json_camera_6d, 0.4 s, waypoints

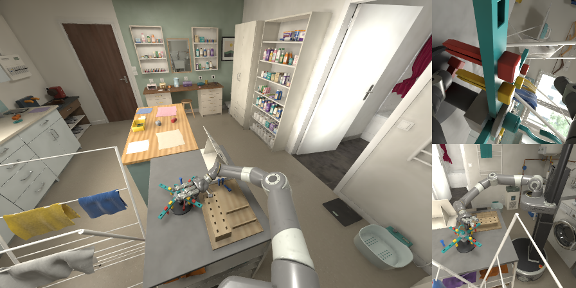R -191 336 854, -75 62 -24, -17 -53 -83, 140, tips 0 -83 176, 30 125 157, 0 80 178, -30 125 157. Base. Camera 1737, 0 -81 -58
{"arm": {"position": [-0.191, 0.336, 0.854], "rotation": [0.644, 0.576, -0.503, -0.174, -0.531, -0.830], "gripper": 0.140, "thumb": [0.000, -0.083, 0.176], "index": [0.030, 0.125, 0.157], "middle": [0.000, 0.080, 0.178], "ring": [-0.030, 0.125, 0.157]}, "base": [0.000, 0.000, 0.000]}

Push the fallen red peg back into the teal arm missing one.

{"arm": {"position": [-0.166, 0.310, 0.861], "rotation": [0.623, 0.585, -0.519, -0.197, -0.525, -0.828], "gripper": 0.141, "thumb": [0.000, -0.083, 0.176], "index": [0.030, 0.125, 0.157], "middle": [0.000, 0.081, 0.178], "ring": [-0.030, 0.125, 0.157]}, "base": [0.000, 0.000, 0.000]}
